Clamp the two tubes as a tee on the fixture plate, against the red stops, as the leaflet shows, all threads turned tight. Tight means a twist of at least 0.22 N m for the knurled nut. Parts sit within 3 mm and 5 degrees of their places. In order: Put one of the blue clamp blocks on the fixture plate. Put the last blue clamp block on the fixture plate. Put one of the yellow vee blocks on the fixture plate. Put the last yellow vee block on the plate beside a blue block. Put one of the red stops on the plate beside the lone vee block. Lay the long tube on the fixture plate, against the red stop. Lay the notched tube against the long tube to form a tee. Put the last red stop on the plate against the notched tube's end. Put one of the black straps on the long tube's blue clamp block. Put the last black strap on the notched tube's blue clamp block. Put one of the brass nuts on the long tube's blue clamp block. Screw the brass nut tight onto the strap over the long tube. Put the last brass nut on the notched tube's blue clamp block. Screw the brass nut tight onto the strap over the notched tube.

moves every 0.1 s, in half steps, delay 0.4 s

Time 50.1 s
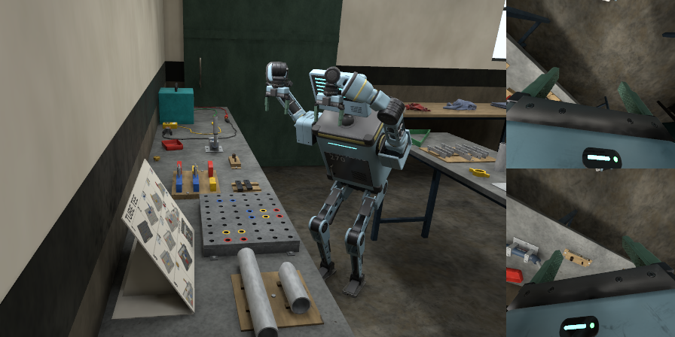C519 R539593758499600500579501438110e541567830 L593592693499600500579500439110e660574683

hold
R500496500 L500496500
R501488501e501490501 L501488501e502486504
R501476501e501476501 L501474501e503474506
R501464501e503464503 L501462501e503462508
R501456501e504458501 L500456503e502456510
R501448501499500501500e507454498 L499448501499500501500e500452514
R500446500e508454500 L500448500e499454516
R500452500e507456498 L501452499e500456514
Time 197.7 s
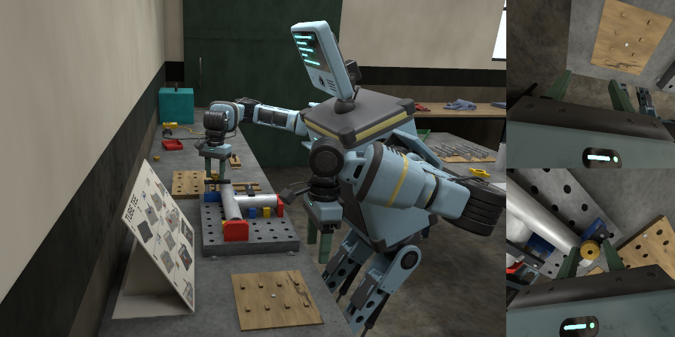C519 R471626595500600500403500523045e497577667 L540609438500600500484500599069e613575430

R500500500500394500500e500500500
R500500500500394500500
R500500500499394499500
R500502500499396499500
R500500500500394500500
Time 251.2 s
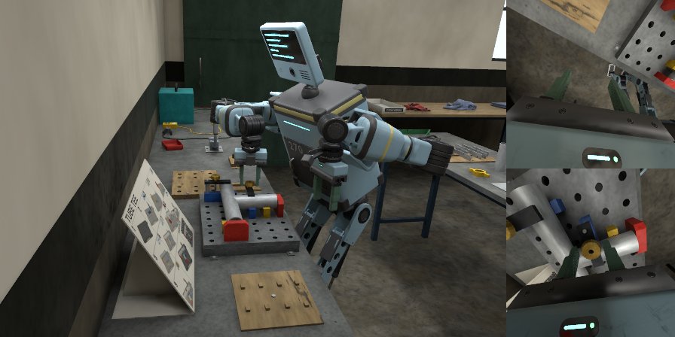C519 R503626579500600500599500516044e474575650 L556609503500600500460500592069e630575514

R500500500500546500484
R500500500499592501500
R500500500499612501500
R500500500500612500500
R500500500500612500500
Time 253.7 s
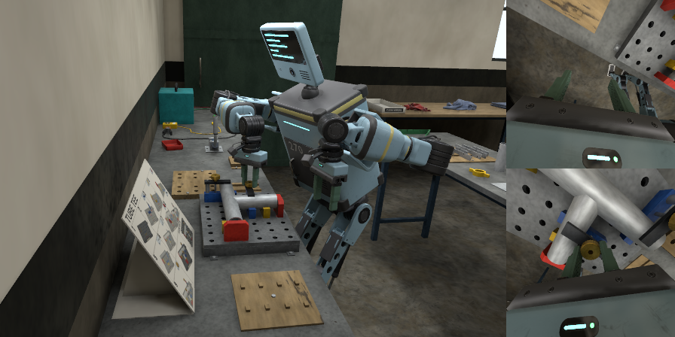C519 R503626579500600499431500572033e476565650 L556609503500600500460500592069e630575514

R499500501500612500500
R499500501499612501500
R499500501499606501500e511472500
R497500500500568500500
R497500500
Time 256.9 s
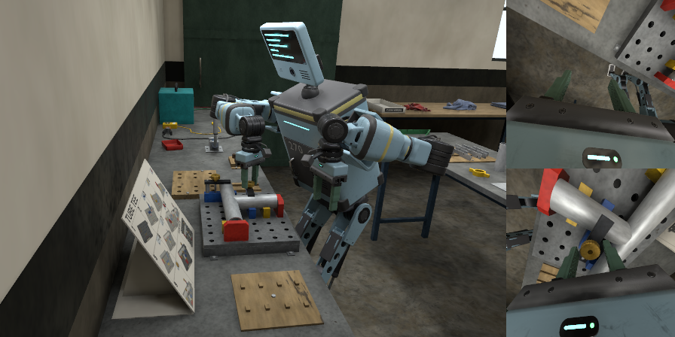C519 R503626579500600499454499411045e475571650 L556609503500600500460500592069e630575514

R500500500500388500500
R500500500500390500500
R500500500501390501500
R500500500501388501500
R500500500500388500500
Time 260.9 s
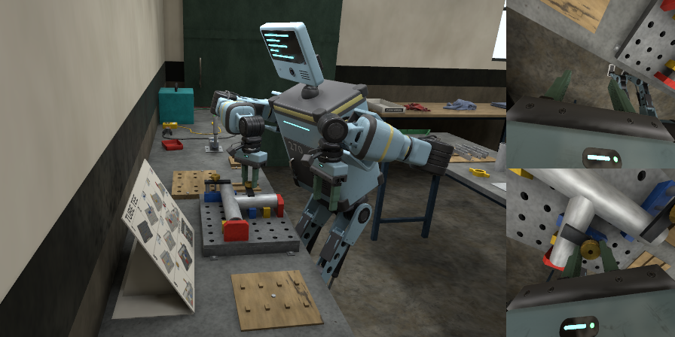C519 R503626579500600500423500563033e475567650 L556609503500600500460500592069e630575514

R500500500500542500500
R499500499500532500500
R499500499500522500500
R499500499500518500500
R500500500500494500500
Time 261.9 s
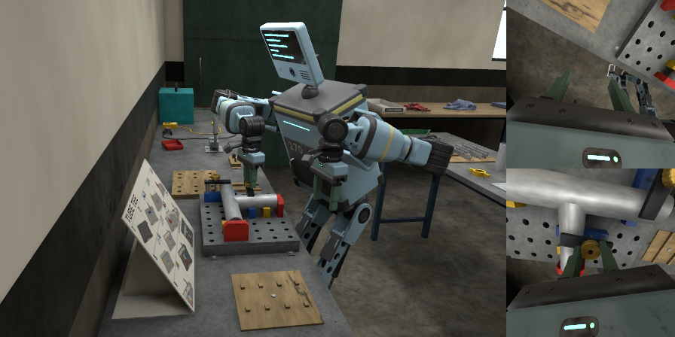C519 R503626579500600500447500585032e476566650 L556609503500600500460500592069e630575514

R501500501500532500500
R500500500500548500500
R499500499500558500500
R499500499500552500500
hold
R500500500500510500500
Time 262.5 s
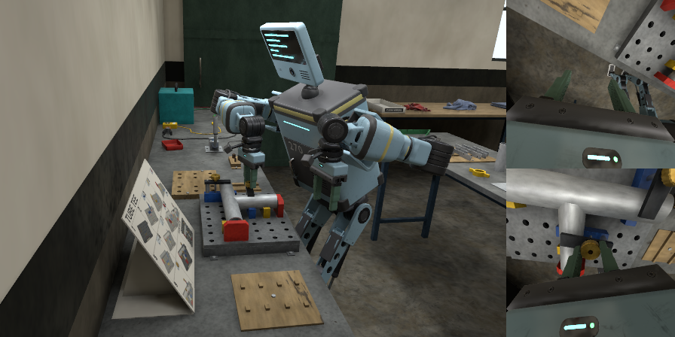C519 R503626579500600500458500591032e476565650 L556609503500600500460500592069e630575514

hold
hold
R500500500500504500517
hold
hold
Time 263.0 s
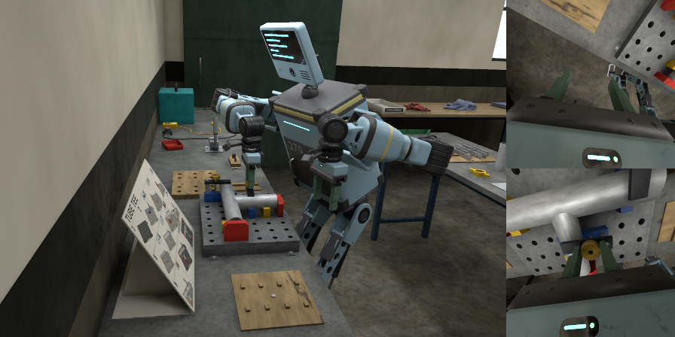C519 R503626579500600500483500599033e476564650 L556609503500600500460500592069e630575514

hold
R500492500
R500474500
R499454504
R492438514
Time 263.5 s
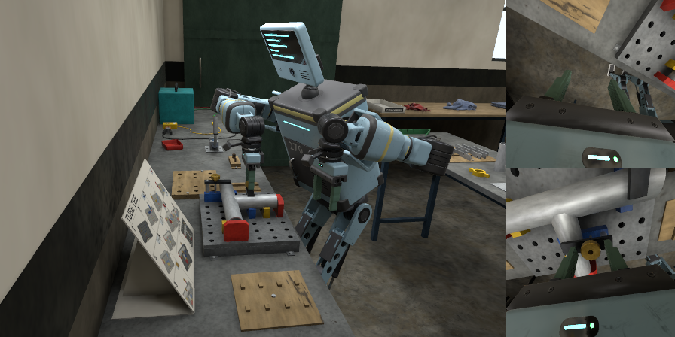C519 R503626579500600500485500599050e476564650 L556609503500600500460500592069e630575514

R485436527
R478450537
R478462537
R481474532
R486482523
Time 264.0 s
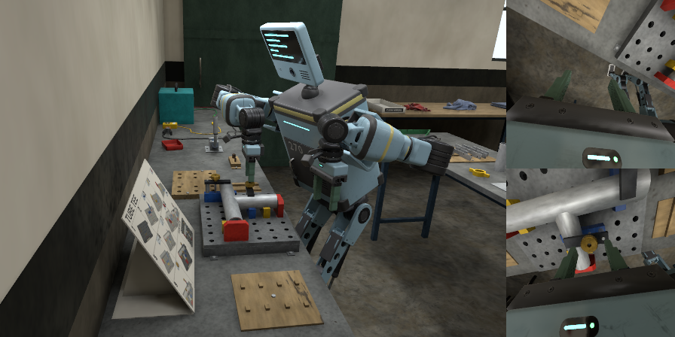C519 R502615581500600500485500599050e475558654 L556609503500600500460500592069e630575514

R492490514
R496496507
hold
hold
R500500500
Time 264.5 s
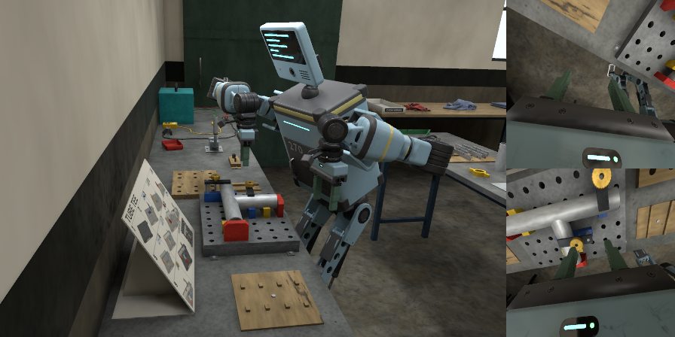C519 R497607589500600499485501599050e472555662 L556609503500600500460500592069e630575514

hold
R502504507
R502510521
R504518537
R504526551
R505528555
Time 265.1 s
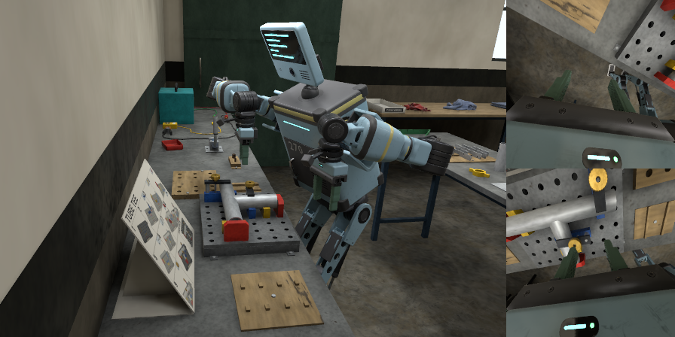C519 R497607590500600500485500599050e471555662 L556609503500600500460500592069e630575514

R504526554
R504522545
R504518537
R502512524
R502506510
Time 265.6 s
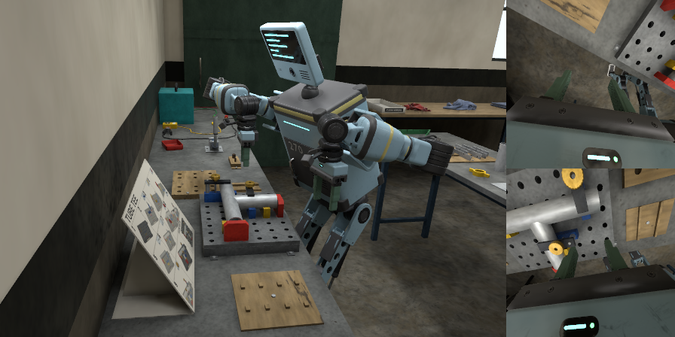C519 R499614603500600499485501599050e466556672 L556609503500600500460500592069e630575514

hold
hold
hold
hold
hold
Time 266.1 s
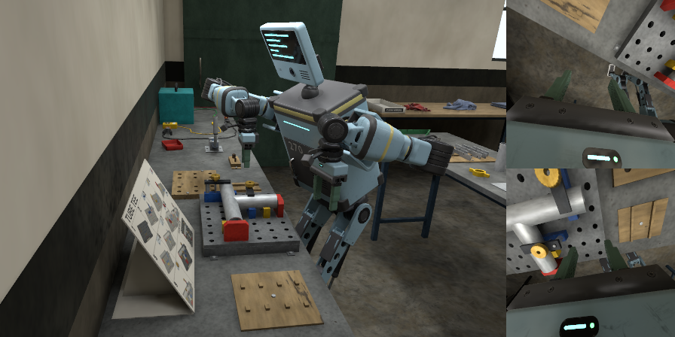C519 R499616608500600500485500599050e464557676 L556609503500600500460500592069e630575514

hold
hold
hold
hold
hold
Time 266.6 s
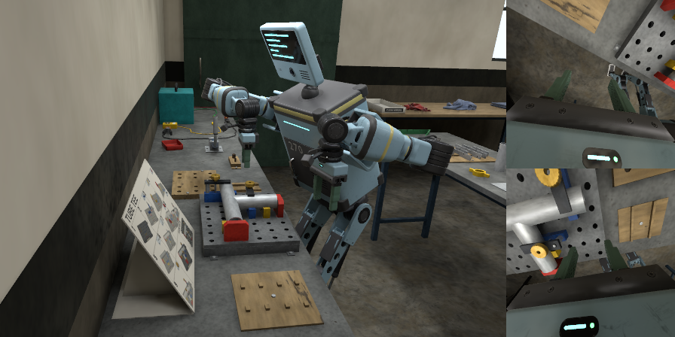C519 R499616608500600500485500599050e464557676 L556609503500600500460500592069e630575514

hold
hold
hold
hold
hold
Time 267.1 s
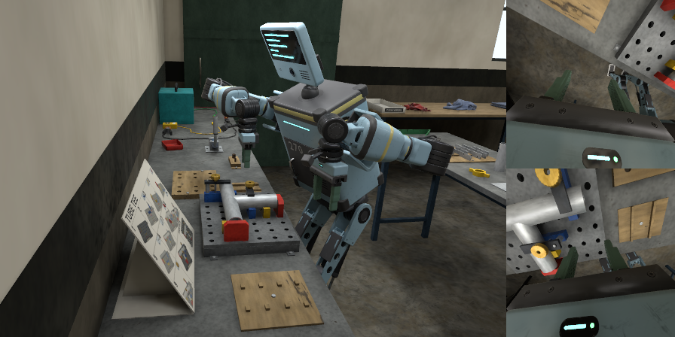C519 R499616608500600500485500599050e464557676 L556609503500600500460500592069e630575514

done
